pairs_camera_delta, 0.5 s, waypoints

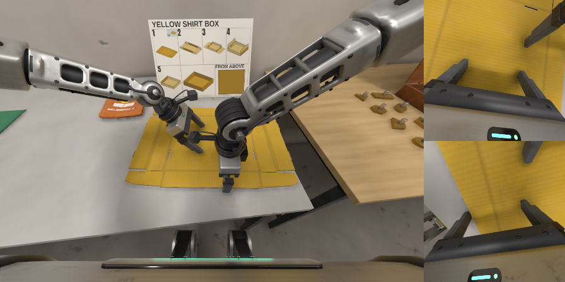R 40 86 426, 0 60 80, 1 -80 60, 110. L -42 -16 503, 59 51 63, -2 78 -62, 110. Base. Head 0 52. Camera 401, 0 -62 -78

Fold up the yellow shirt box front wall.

R: position x=+0 y=-10 z=+6 rotation rx=+0.7 ry=+0.1 rz=+0.1 | L: position x=-1 y=+10 z=+11 rotation rx=-0.1 ry=-0.7 rz=+0.7 grip=+1 | base forward=+0 left=+0 turn_left=+0.0 | head pan=+0.1 tilt=+0.0
